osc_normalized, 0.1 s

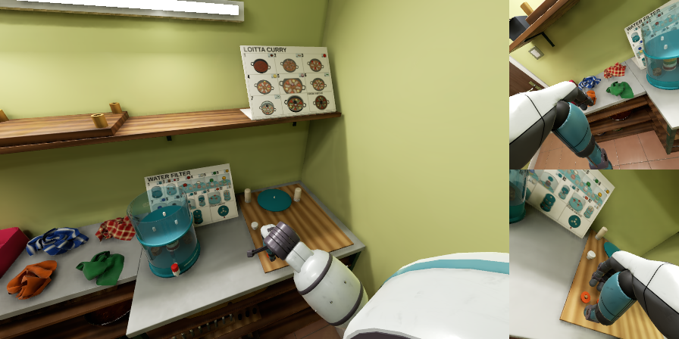R 489 -369 79, -1 -11 -99, 91 -42 4, 42, tips 21 26 154, 33 89 154, 9 89 154. L 550 371 286, 0 0 -100, -100 0 0, 119, tips 21 13 152, 30 -130 154, 6 -130 154. Base. Head -33 31. Camera 118 -50 761, 72 -47 -52, -55 -84 0

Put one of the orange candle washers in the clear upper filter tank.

[-0.002, -0.004, -0.011, 0.000, 0.000, 0.000, 0.29, 0.000, 0.000, 0.000, 0.000, 0.000, 0.000, 0.000, 0.000, 0.000, 0.000, 0.000, 0.000, 0.000, 0.000, 0.000, -1.00, 0.000, 0.000, 0.000, 0.000, 0.000, 0.000, 0.000, 0.000, 0.000, 0.000, 0.000, 0.000, 0.000, 0.000]
